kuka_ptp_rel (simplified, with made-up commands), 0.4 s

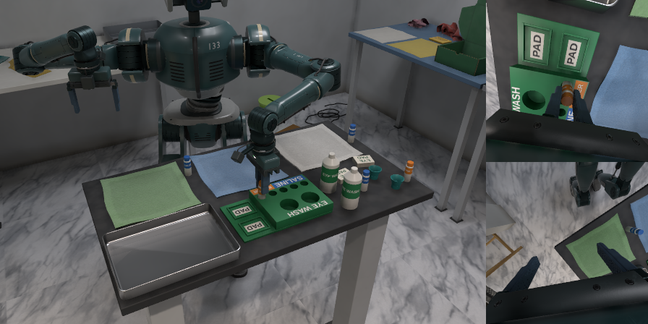R joints 103 79 -73 132 -67 109 -122, 289 -301 1025, 0 1 -100, 0 100 1, 110. L joints 92 34 -98 83 -88 84 -20, 527 174 870, 0 1 -100, -94 -35 0, 21. Torso joints 326. Base. Camera 1494 45 1575, -84 6 -54, 8 100 -1

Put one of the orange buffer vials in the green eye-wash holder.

L: PTP_REL {A1 -0.79, A2 -0.07, A3 -0.26, A4 -0.17, A5 -0.55, A6 -0.77, A7 -0.04}
L: GRIP(14.8)
